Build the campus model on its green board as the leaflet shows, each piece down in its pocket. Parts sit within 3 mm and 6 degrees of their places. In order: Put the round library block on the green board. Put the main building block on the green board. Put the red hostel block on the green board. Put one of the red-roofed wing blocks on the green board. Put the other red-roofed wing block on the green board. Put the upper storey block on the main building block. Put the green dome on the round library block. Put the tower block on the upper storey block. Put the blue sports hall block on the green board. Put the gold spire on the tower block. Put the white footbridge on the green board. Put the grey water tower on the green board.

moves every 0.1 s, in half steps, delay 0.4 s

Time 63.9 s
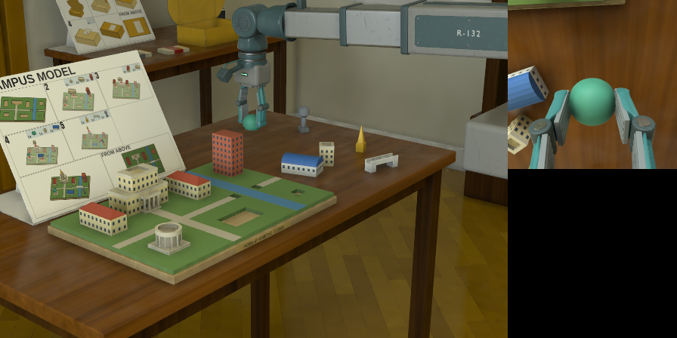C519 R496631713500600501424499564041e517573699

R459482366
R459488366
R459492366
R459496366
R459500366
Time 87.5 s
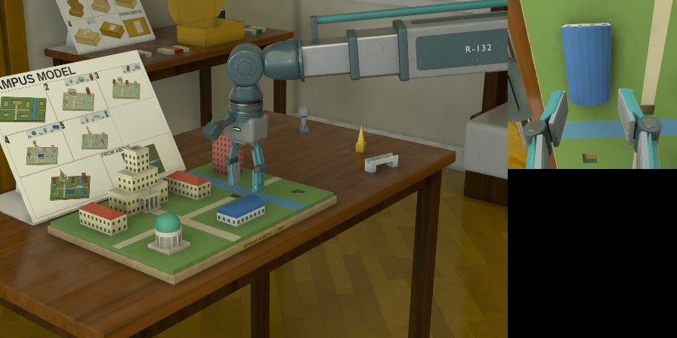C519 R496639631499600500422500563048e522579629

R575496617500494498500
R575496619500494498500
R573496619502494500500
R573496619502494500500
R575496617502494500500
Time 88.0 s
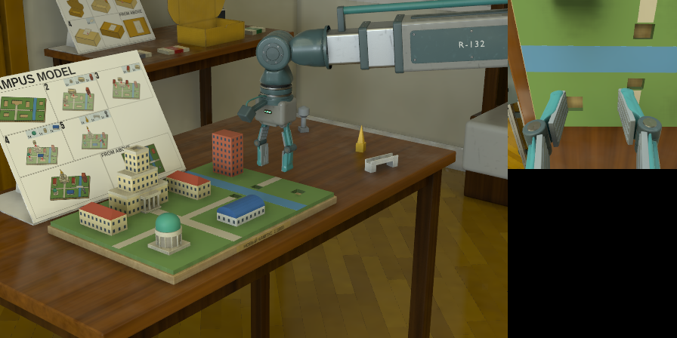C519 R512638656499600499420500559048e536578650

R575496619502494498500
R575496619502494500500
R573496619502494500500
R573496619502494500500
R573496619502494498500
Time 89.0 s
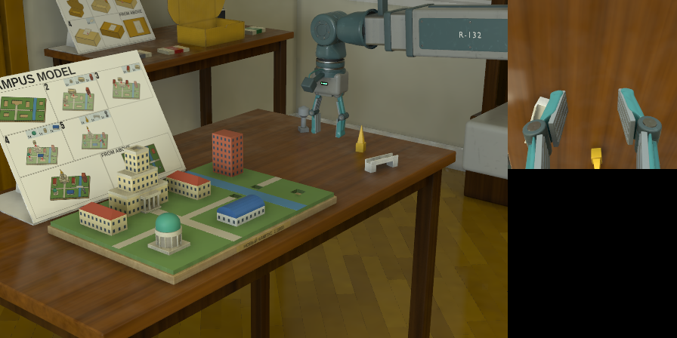C519 R543636708500600499414500552048e562577691

R565500606500494498500
R557504593500494498500
R541516567
R526524541502498500500
R513520518
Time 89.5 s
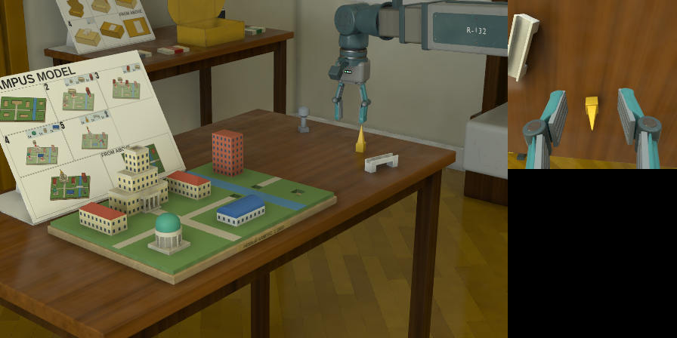C519 R558635733500600500412500548048e573576713

hold
hold
R500502500
hold
hold
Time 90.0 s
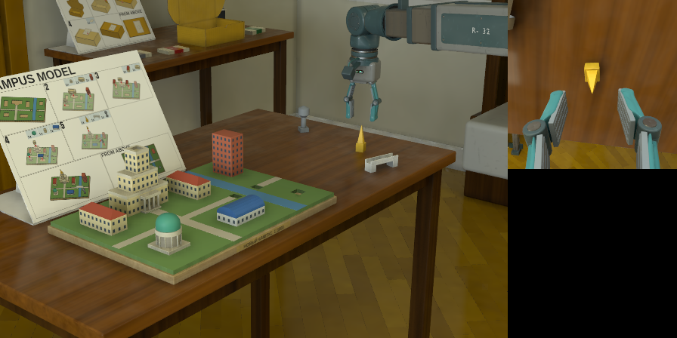C519 R564639742500600500411500546048e578579721

R500516500
R500532500
R500552500
R500564500
R500566500
R500560500
R500546500
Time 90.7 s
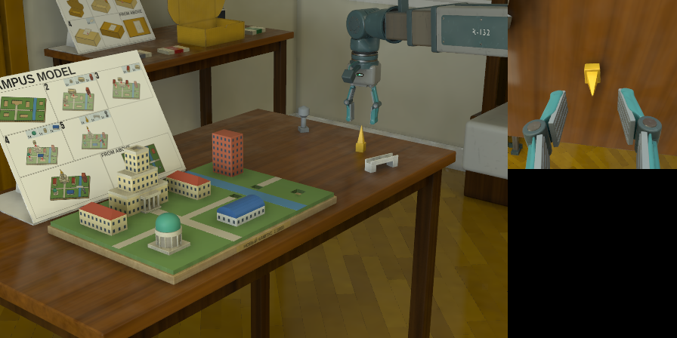C519 R564642742500600500411500546048e577583721

R500532500
R500518500
hold
hold
R500500500500500500461
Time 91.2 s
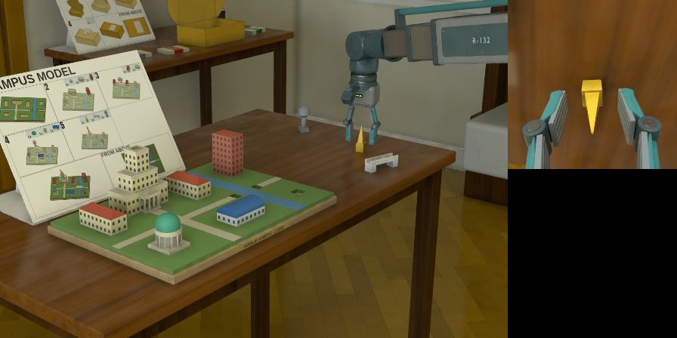C519 R564655742500600500411500546048e577593722

hold
hold
hold
hold
hold
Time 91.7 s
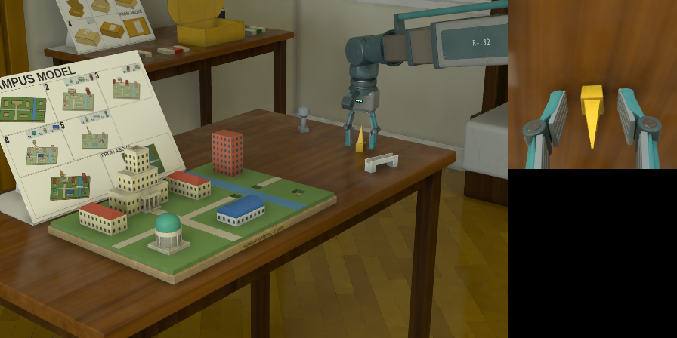C519 R564656742500600500411500546047e577594722

hold
hold
R500498500
R500486500
R498468498
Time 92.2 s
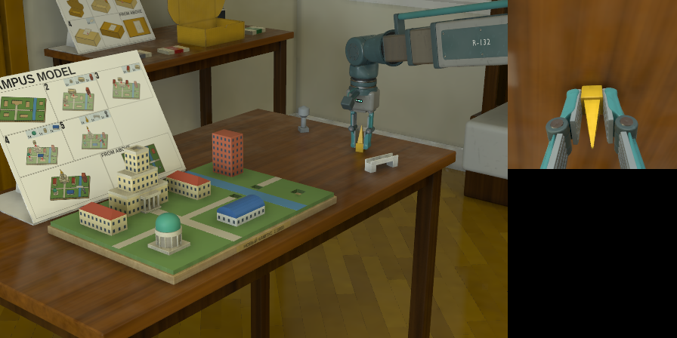C519 R564656742500600500411500546019e577594722

R486446490
R473428478
R450424456500502500500
R427426439500504500500
R409438426500506500500
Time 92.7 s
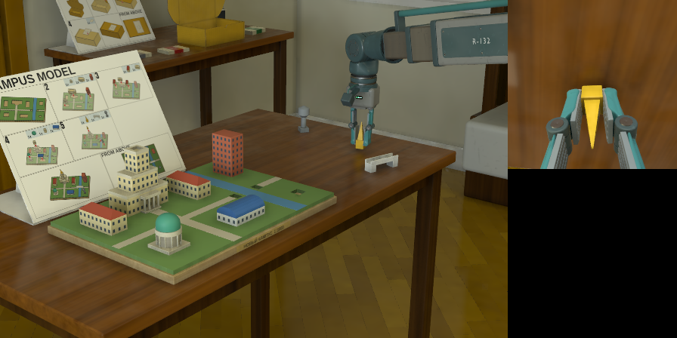C519 R564652742500600500411500546019e577590721

R402450419
R400460417498504500500
R398466415498506500500
R395470413
R393474412498506502500
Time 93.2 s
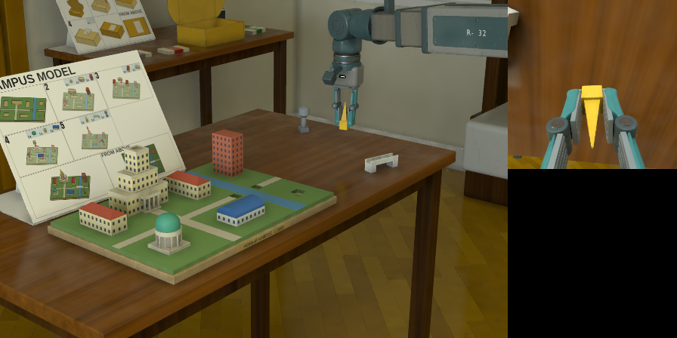C519 R548637729500600501413500549019e564578710

R393476412
R395476413500506502500
R395476413500506500500
R393476412
R393476412498504500500
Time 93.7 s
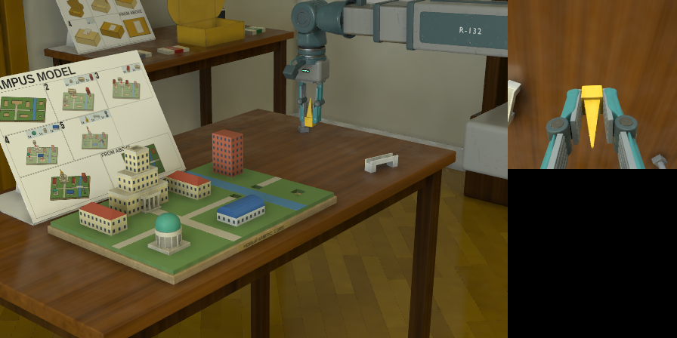C519 R526630710500600500415500552019e546572695

R393476412498506500500
R395476413
R395476413498506502500
R395476413
R395476411500506502500
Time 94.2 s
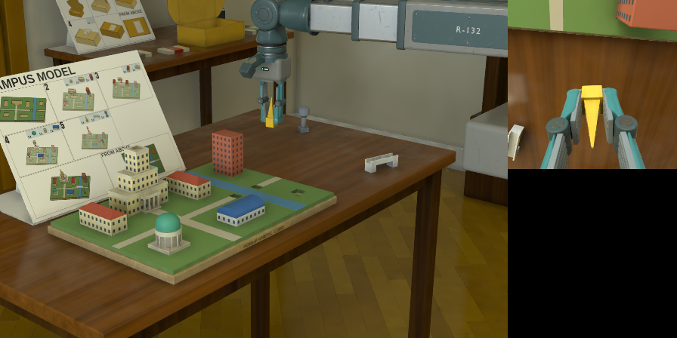C519 R503625691501600500417500555019e525568679

R393476412500506500500
R393476412
R393476414498504500500
R395476413498504500500
R395476411498506500500
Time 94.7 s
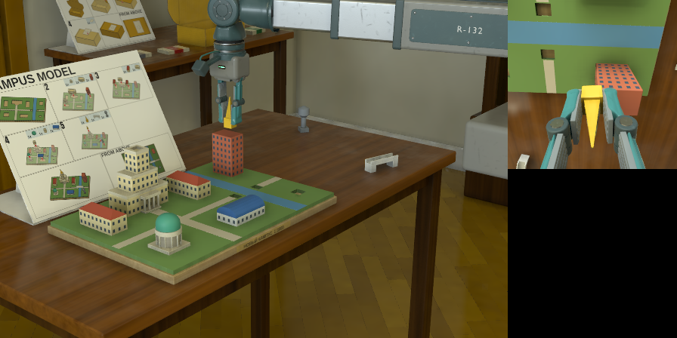C519 R481620672500600501419500559019e505564664

R395478411500506500500
R395480413500506500500
R400488419
R416502429498504502500
R434518444
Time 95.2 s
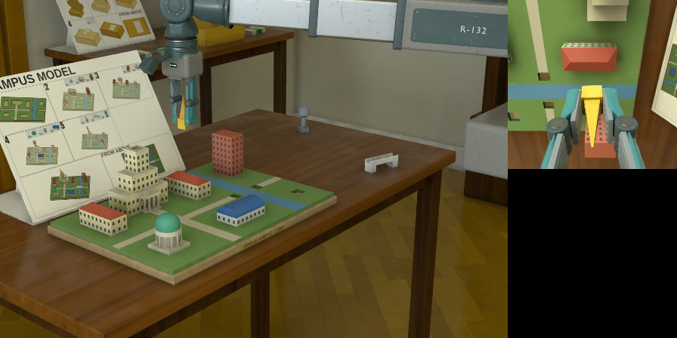C519 R458615653501600500421500562019e483559648

R459528465
R479532483500502500500
R493522493
R498512498
hold
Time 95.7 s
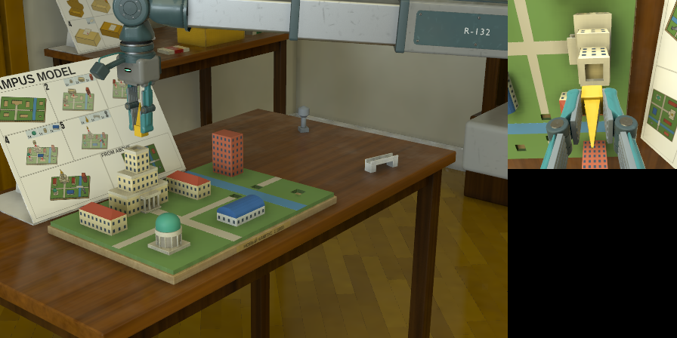C519 R441616639500600500423500564019e466560636

hold
hold
R500506502
R500510502
R500514502
R500514500
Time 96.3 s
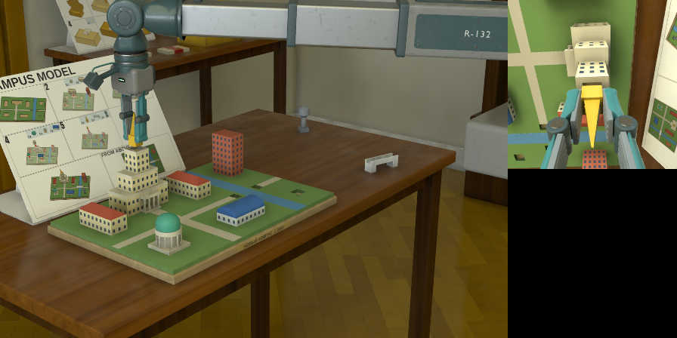C519 R440619638500600500423500564019e465562636

R500514500
R500510500500500502515
R500506500
hold
hold
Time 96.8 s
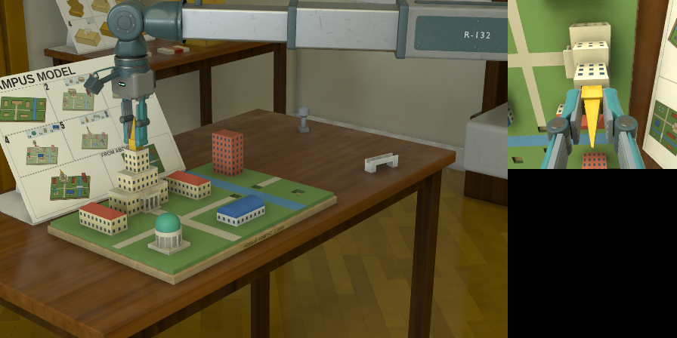C519 R441621638500600500423500564019e465565636

hold
hold
R500496500
R500480500
R500460500
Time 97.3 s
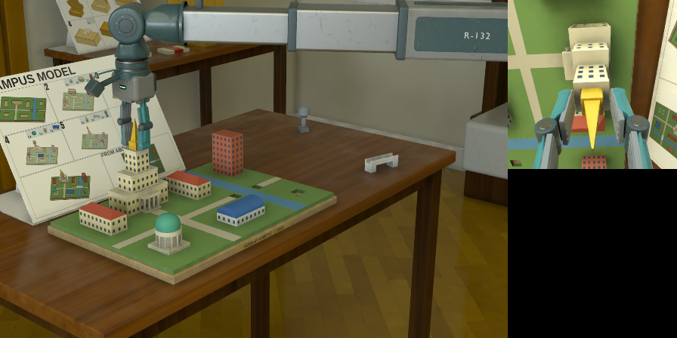C519 R441622638499600500423499564034e466565636

R500434500
R502420500
R510420501
R524434501500502498516
R549464503500506498500
R571494504500508500500
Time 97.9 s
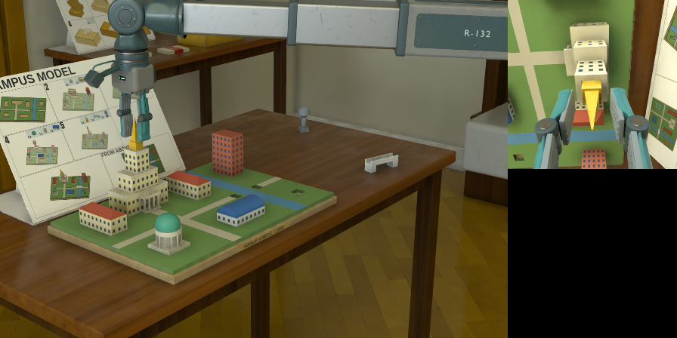C519 R441614638499600500423499564034e466557636

R591524504500510500500
R604546504500510500500
R607564503500510500500
R608572505500510500500
R606574506500510500500
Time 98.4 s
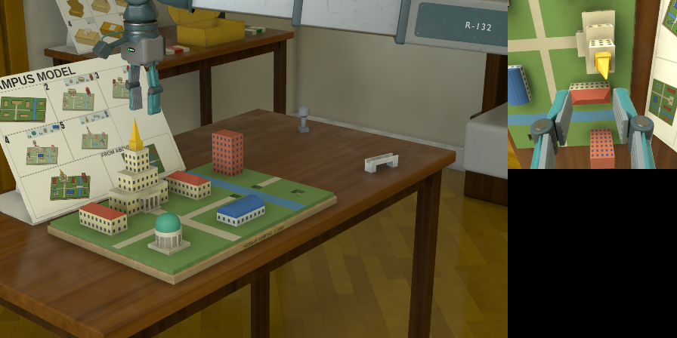C519 R449605639500600500426500567050e476551636

R606576506500512498500
R604576506500512498500
R602576504500510500500
R593570503500508500500
R583562503500508500500
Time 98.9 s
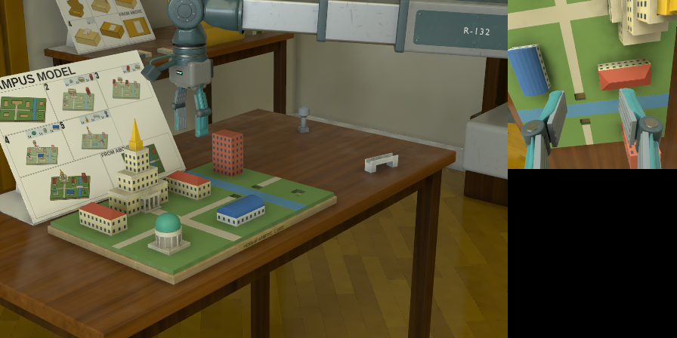C519 R472619640500600500431500572050e499564637

R565548503
R547536502500506500500
R529520502
hold
hold
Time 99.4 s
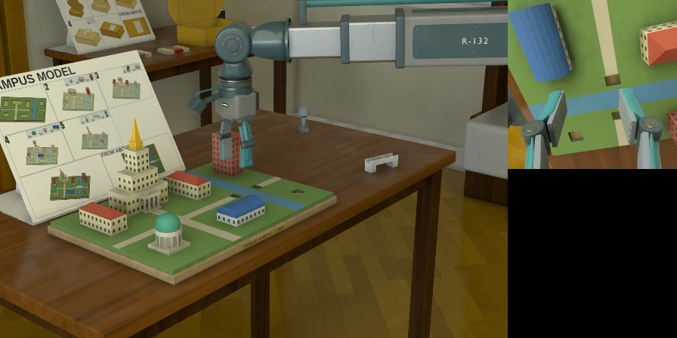C519 R492634641500600500436500577050e519576638

hold
hold
B500498500
B500490500
R500500500 B500479500
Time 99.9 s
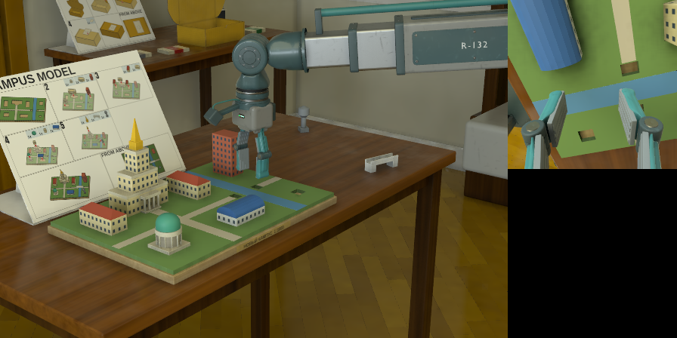C519 R497638641500600500438500578050e522578638

B500468500
B500459500
B500451499
B499444499
B499439500
B500436500
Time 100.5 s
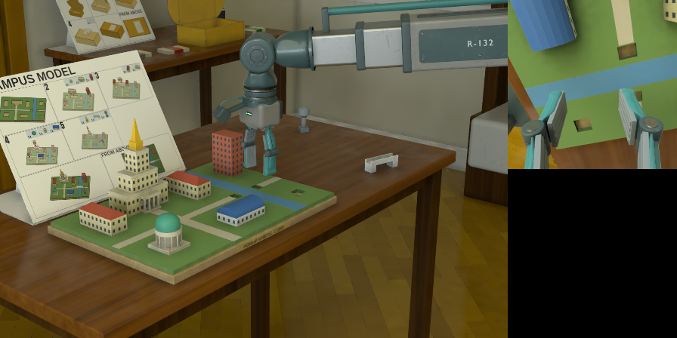C519 R504638649500600500438500578050e530578648

B500434499
B500434499
B500436500
B500441500
B500447499
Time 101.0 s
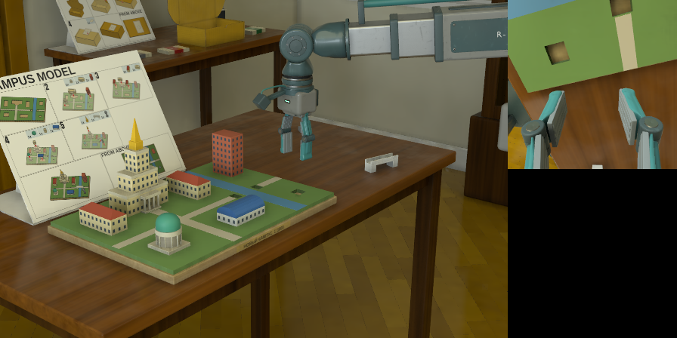C519 R525638675500600500438500578050e552579674

B500453499
B500461500
B500471500
B500482500
hold
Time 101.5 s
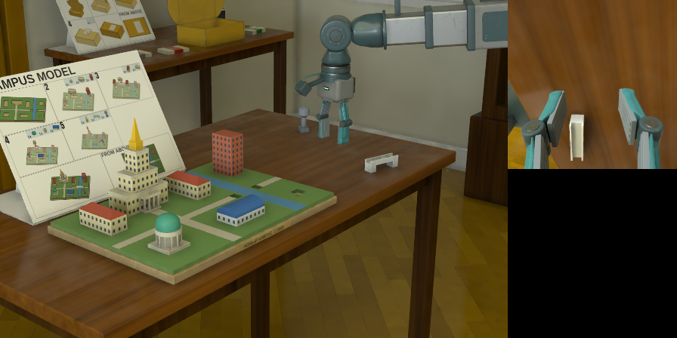C519 R546638700500600500438500579050e572579698

hold
hold
hold
hold
hold
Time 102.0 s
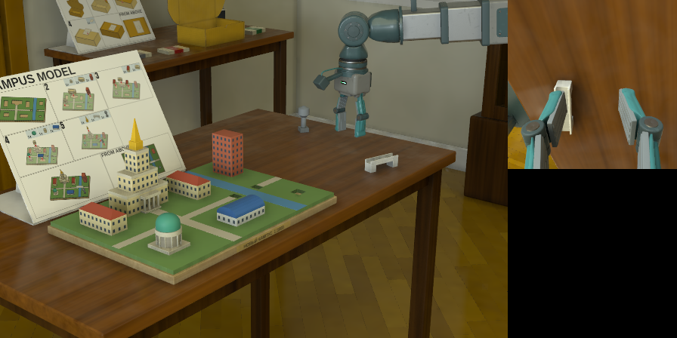C519 R553638709500600500438500579050e578578705

hold
R516506500500502500500
R535512501500504500500
R559520502500506500500
R577528504500508500500
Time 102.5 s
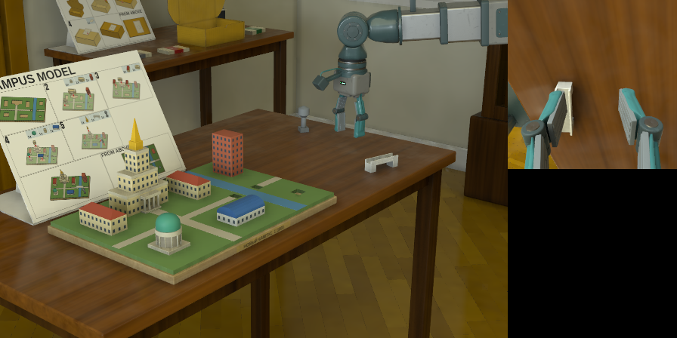C519 R553638709500600500438500579050e578578705

R581532503500508500500
R575536502500508500500
R555538503500506500500
R533534502500504500500
R514524502
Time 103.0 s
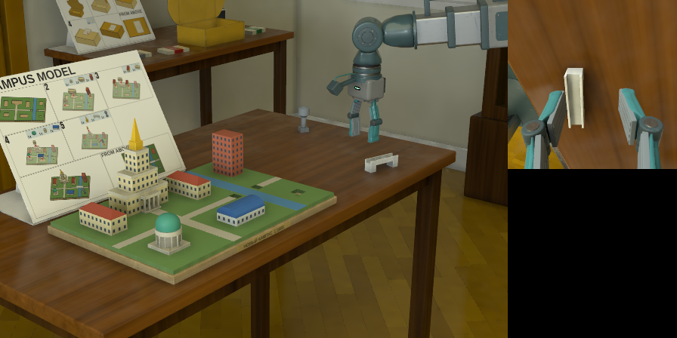C519 R565642709500600500442500581050e589582705

hold
hold
hold
R500518500
R502532500
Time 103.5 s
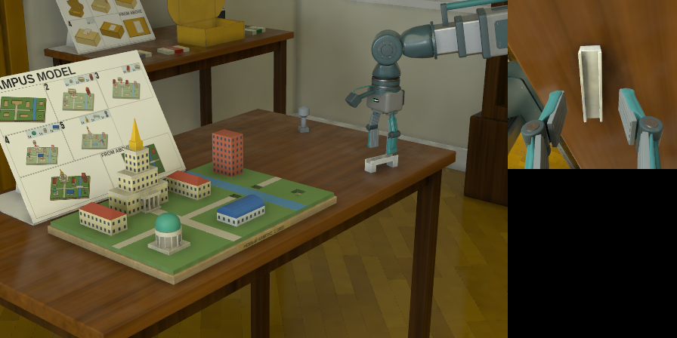C519 R572648710500600500444500583050e597587705

R502540500
R500534500
hold
R500510500
hold
R500500500500500500461
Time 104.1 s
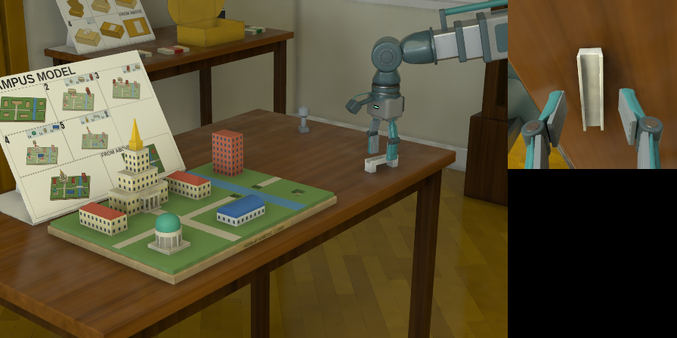C519 R572653710500600500444500583050e597592705

hold
hold
hold
hold
hold
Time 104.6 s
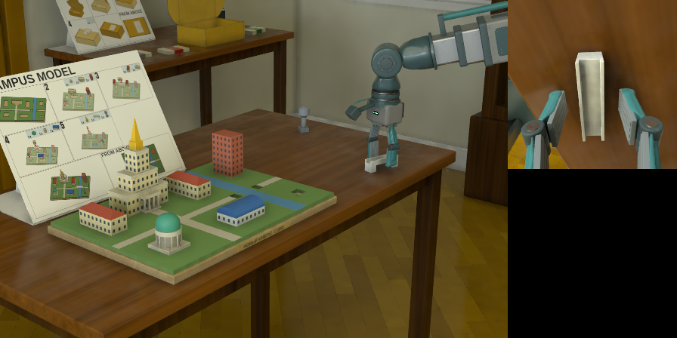C519 R572655710500600500444500583050e596593705

hold
hold
R500498500
R500486500
R498472498
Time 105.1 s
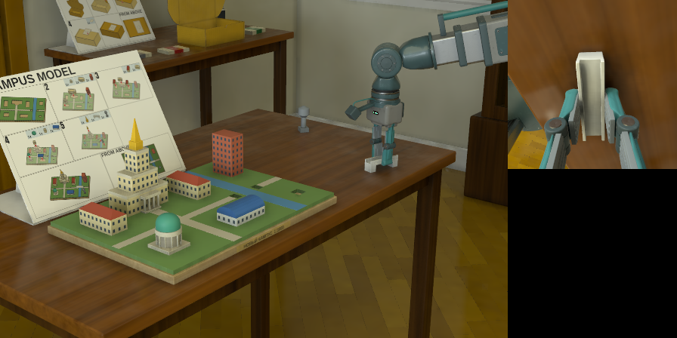C519 R572655710500600500444500583021e596593705

R482464488
R462466475500496500500
R433474457500494500500
R409482442500490500500
R393488430500490500500
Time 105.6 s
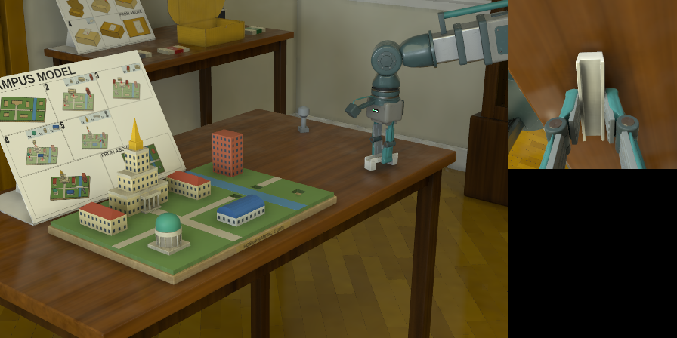C519 R572652710500600500444500583021e596589705

R387490425500488500500
R387492425500488500500
R385492425498488500500
R385492425498488500500
R384490423498488500500
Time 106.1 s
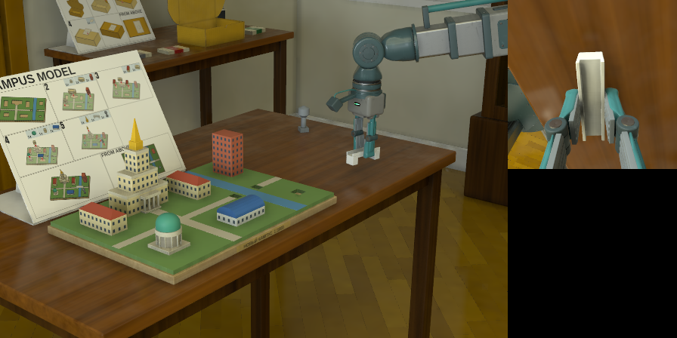C519 R556648699500600500439500580021e578586695

R384492423500488500500
R385492425500488502500
R385492425500488502500
R387490425498490502500
R389490426498490500500
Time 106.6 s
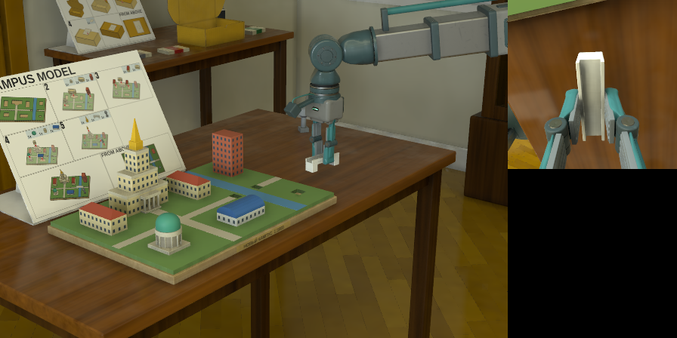C519 R531646682500600500433500574021e553585681

R393492428498490500500
R407500438500490500500
R424510450500492500500
R451520468
R474526483
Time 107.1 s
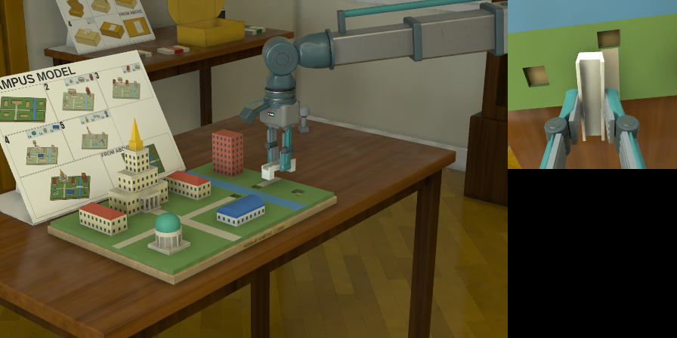C519 R507644666500600500427500568021e529584667

R491520495
R498510498
hold
hold
R500506500500498500500
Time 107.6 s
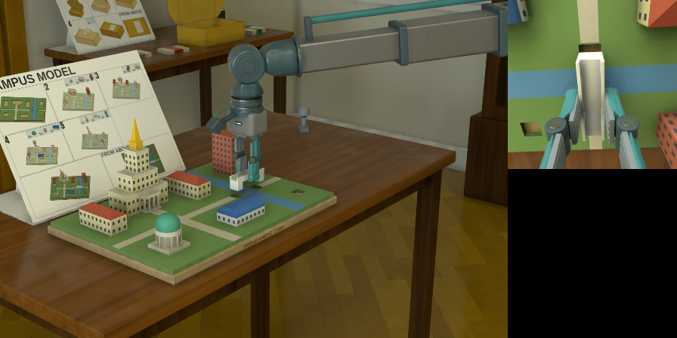C519 R494647657500600500424500565021e519588661

R500512500498498500500
R500518500498498500500
R500518500
R500516500
R500512500500500500515
R500508500
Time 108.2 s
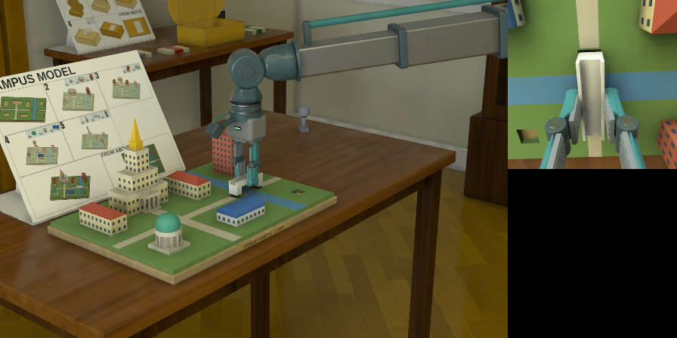C519 R494649657500600499423500564021e519589661

hold
hold
hold
hold
R500496500
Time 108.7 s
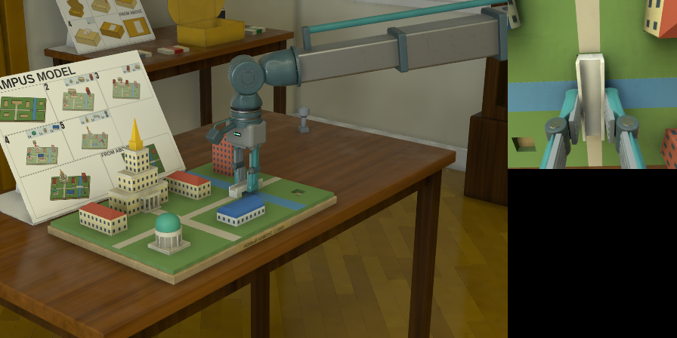C519 R494651657500600499423501564024e519591661

R500480500
R500458502
R503430506
R504412516500498500522
R511406539
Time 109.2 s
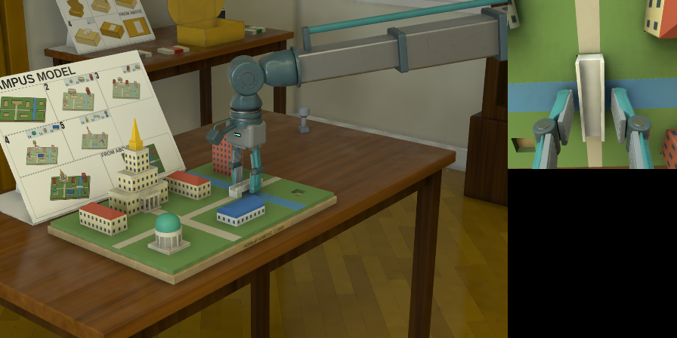C519 R494651657500600499423501564036e519591661

R519412566
R529428591500498500500
R533446609500496500500
R537464620
R537476624502496500500
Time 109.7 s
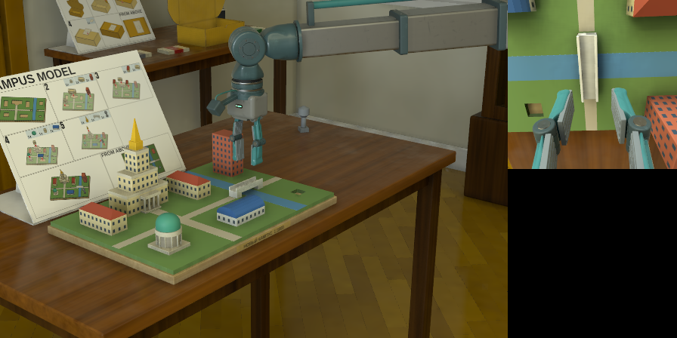C519 R496634663500600499423501563043e520576666

R537486626502496500500
R540494628
R540500628500496500500
R540504628
R538508628500496500500
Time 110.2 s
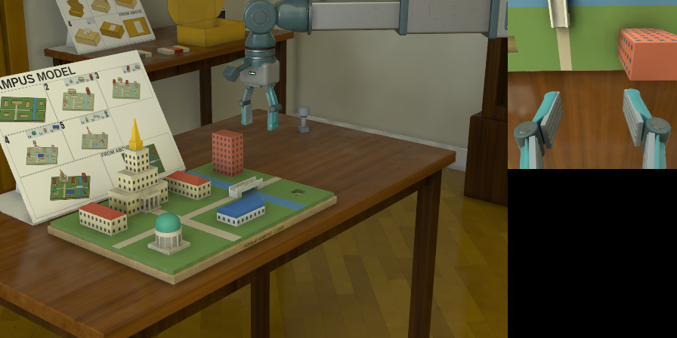C519 R503625688500600499421500561058e528568688

R538512628502496500500
R538514628502496500500
R540514628502496500500
R540514628
R540514628502496500500
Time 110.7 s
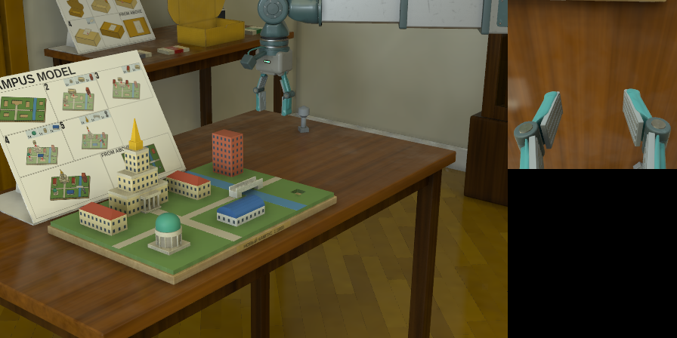C519 R511626716500600499419501559058e536569712

R538514628
R537514626502496500500
R537514626500496500500
R540516628500496500500
R540516628
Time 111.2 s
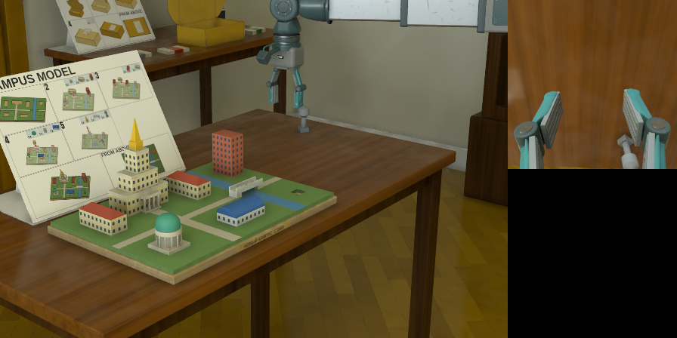C519 R519629743500600499418500557058e543572736

R539516624502496500500
R534516612
R529520597
R522526570
R514530543500498500500
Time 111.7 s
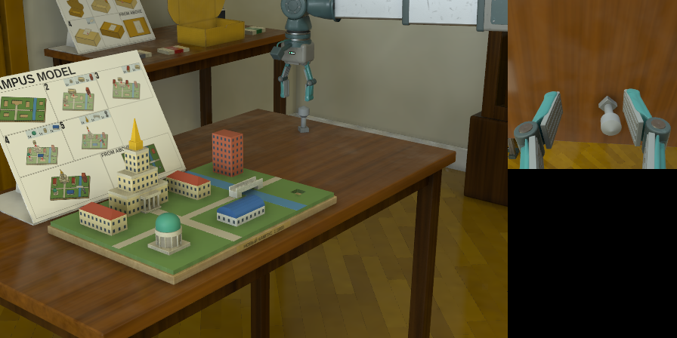C519 R527633771500600499416500555058e549575760

R507522519
R503512508
R500504502
hold
hold
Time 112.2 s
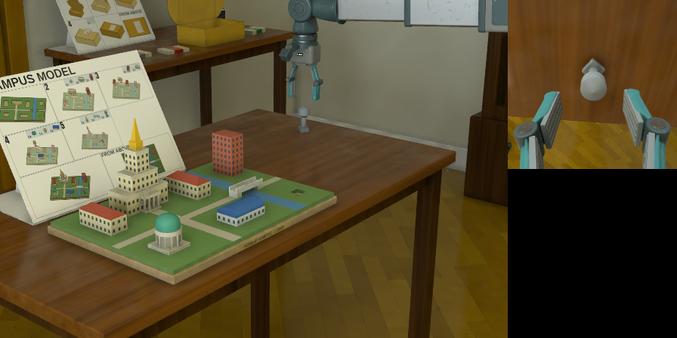C519 R531638785500600499415500553058e553579773

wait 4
R498514498
R498530498
R500544498
R500548500
R500542500
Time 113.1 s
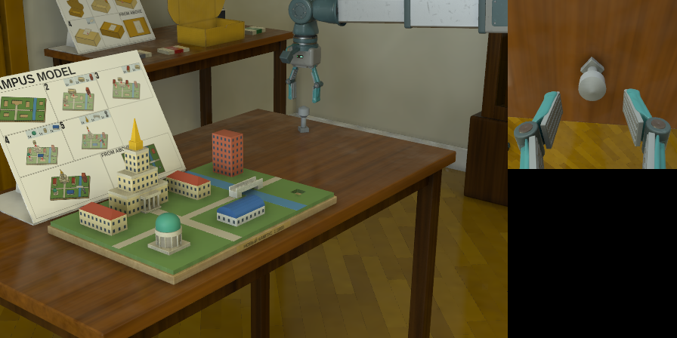C519 R531639785500600499415500553058e553580773

R500532500
R500518500
hold
hold
R500500500500500500461
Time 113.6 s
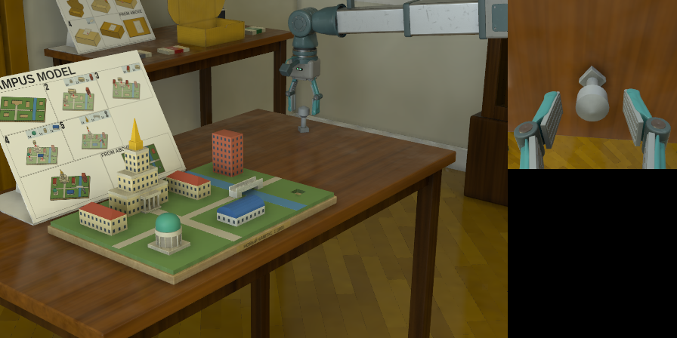C519 R531648785500600499415500553058e552588773

R500500500
hold
hold
hold
hold
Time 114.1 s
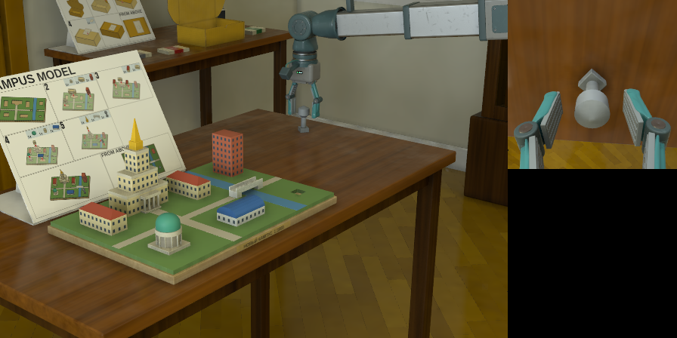C519 R531649785500600499415500553054e553589773

hold
hold
R500498500
R500486500
R499472496
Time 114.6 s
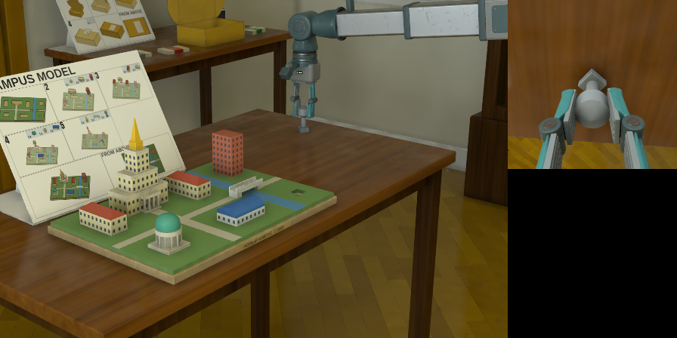C519 R531649785500600499415500553028e553589773

R497464480500498500500
R496466456500494500500
R493474422500488500500
R492484394500484500500
R489490374500482500500
